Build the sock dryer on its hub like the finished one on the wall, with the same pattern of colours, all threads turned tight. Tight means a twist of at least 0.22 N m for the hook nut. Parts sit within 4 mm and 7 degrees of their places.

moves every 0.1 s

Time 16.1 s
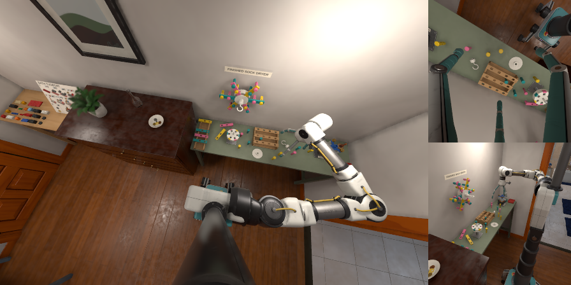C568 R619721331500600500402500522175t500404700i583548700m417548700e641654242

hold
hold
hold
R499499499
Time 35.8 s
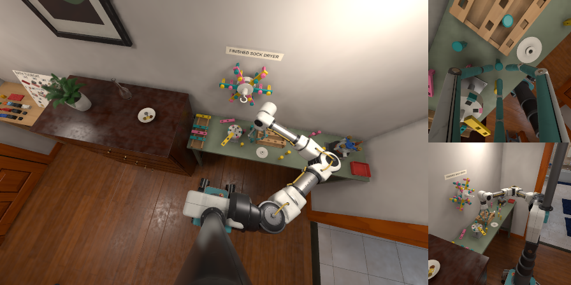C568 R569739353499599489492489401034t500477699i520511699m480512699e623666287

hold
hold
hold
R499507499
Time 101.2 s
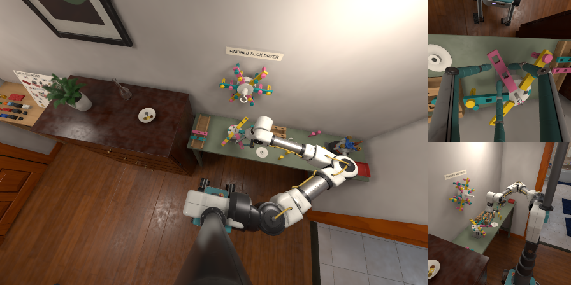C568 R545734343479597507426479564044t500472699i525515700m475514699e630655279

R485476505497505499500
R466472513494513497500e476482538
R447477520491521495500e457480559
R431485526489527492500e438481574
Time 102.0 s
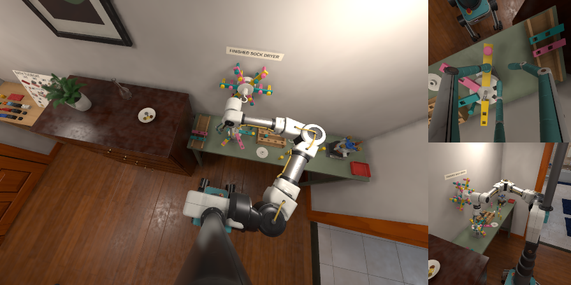C568 R512724356493600494463503593045t500471699i525515700m475514699e596645314

R422515529492532489500e404503542
R425524528493530488500
R428530528494529488500
R434535525496526488500
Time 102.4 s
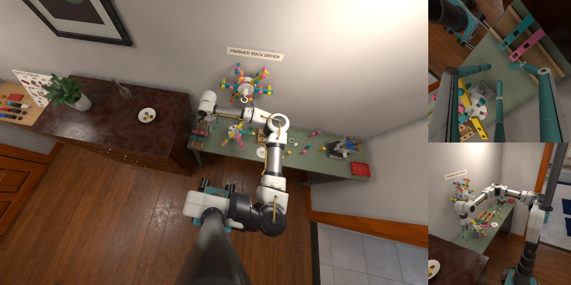C568 R488732365503599484499516599045t500471699i525515700m475514699e563647327

R441536522497523490500
R457534516499517492500
R473530510500511495500
R488520505
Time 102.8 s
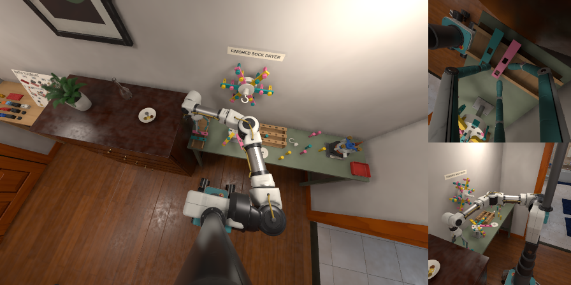C568 R473743371509597479523518596045t500471699i525515700m475514699e537656328

R496510502501502499500
hold
R500499499
hold
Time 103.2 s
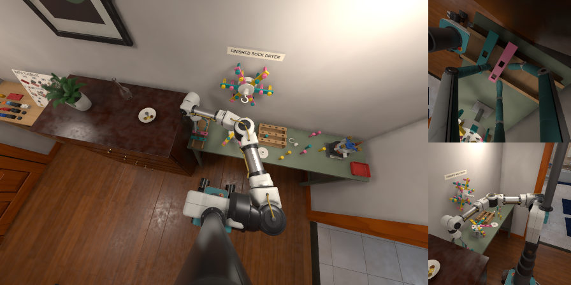C568 R472746372510597479525518595045t500471699i525515700m475514699e534658328

hold
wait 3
R500498499
hold
hold
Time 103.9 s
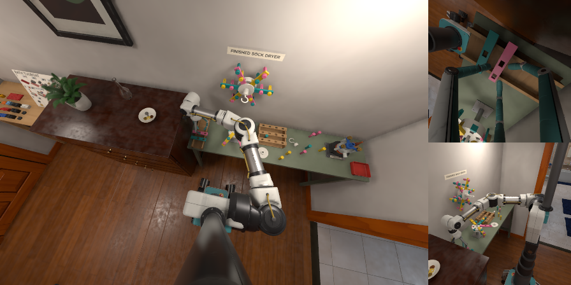C568 R472746372510597480525518595045t500471699i525515700m475514699e534658328

R500499499
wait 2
R500507498
R499514498500500501500e498506499
R499519498
R499517499t500502500i498498500m502499500
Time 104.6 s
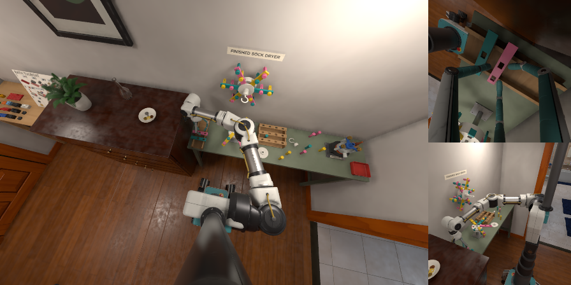C568 R472749372509597479524518595045t500471699i525515700m475514699e534659328

R500514498t500505500i496497500m504498500
R500510499i496498500
R500505499t500504500i496498500m504498500
Rt500504500i496498500m504498500
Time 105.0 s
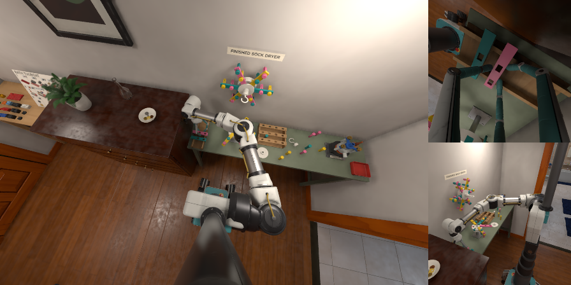C568 R472754372509597479524518595035t500476699i521512699m479512699e534662327

Rt500504499i495497499m505497499
Rt500509497i489493496m511493496
R500500499t500513496i484490494m515490494
Rt500513496i487490495m512491495
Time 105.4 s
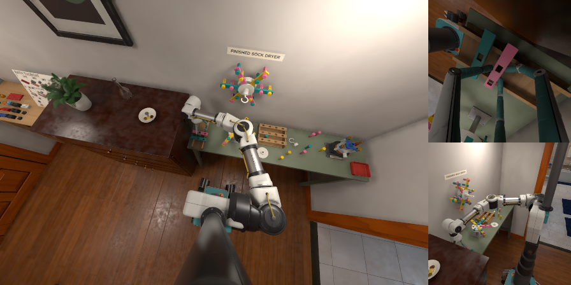C568 R472754372509597479524518595024t500478699i513510698m487510697e534662327

Rt500514496i488490496m512491496
Rm510491496
hold
Ri493491496m506491497
R501491499500496500500
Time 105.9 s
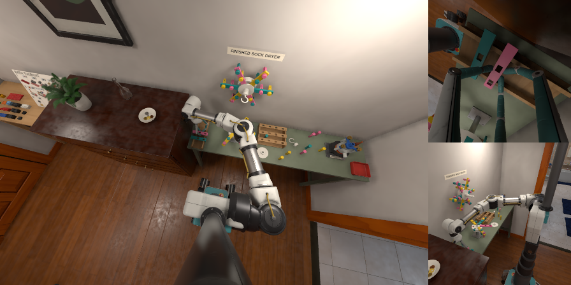C568 R472754372509597480524518595020t500478699i509510697m491510697e534662327

R503478499501490502500t500513497i495491497m505492498
R506463500502479503500
R510453500503468505500
R515451501503459505500t500512497i496492498m504492498e529469502
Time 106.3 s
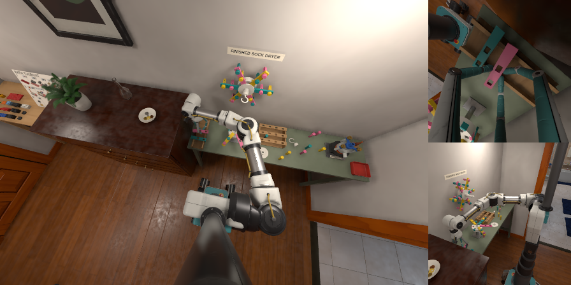C568 R474745372510598483505516599021t500478699i510510697m490510697e539656328

R521453503503455505500t500511497i497492498m503492498e534471501
R531460505503453504500i498492498m502493498e538474500
R541468508503453503500t500510498i499493499m501493499e545480498
R551475511503453502500e552484495
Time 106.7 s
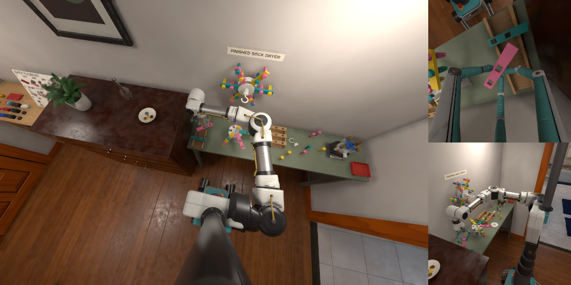C568 R483731374511599493453511587021t500477699i510510697m490510697e552647328

R558481512503453501500i497494498m503495498e555489493
R561485513503453500500t500510497i497495498m502495498e556491490
R560488512503453498500t500509498i498495499m501496499e554491487
R556490512503453497500t500508498i499496499m500496500
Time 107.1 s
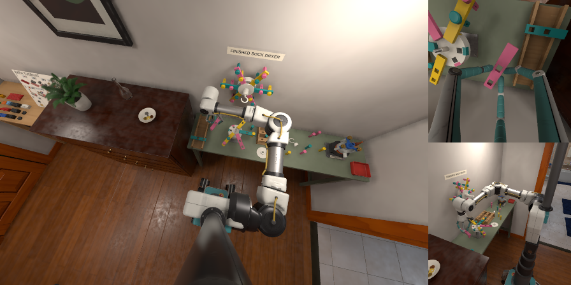C568 R500726379511599502418508556021t500477699i510510697m490510697e571643325

R552492511503453495500t500509497i498494498m502495499
R547495510503453494500
R542498509502454493500t500509498i498494499
R535502507502460493500t500511497i495493498m505493498
